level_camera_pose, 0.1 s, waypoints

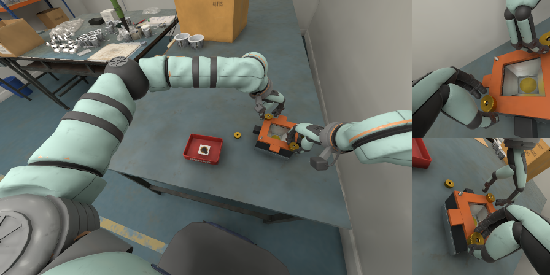R 223 381 208, 0 100 0, -19 0 98, 19, tips 13 24 104, 18 56 105, 4 56 105. L 180 378 335, 0 100 -1, -96 0 -29, 36, tips 13 -15 105, 18 -64 105, 4 -64 105. Base. Camera 466, -9 82 56, 99 11 0
R556595302500600500481500598019t500500500i500500500m500500500 L545594334500600499404500471036t500500500i500500500m500500500 B500500500

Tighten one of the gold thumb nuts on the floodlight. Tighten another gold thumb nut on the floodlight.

R556595302500600500480500598005t504524491i499483494m501490496 L545595334500600500404500472029t500493500i500506500m500505500 B501501500
